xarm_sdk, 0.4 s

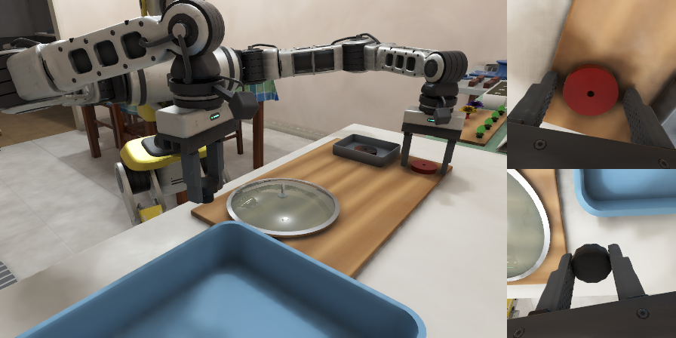R 525 -163 112, 0 0 -100, 43 -90 0, 36. L 542 356 25, 0 0 -100, -91 -42 0, 70. Base. Camera 931 -342 339, -77 49 -42, 54 84 -1
right.set_servo_cartesian([524.9, -163.4, 111.6, -179.8, 0.1, 25.3])
right.set_gripper_position(276)
left.set_servo_cartesian([541.9, 355.9, 25.3, 179.9, 0.1, -65.0])
left.set_gripper_position(540)
base.move(0.0, 0.0, 0.0)

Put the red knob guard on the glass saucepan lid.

right.set_servo_cartesian([524.8, -163.5, 111.5, -179.8, 0.1, 25.3])
right.set_gripper_position(0)
left.set_servo_cartesian([542.0, 356.0, 26.2, 179.9, 0.0, -65.0])
left.set_gripper_position(322)
base.move(-0.2, -0.1, 0.0)
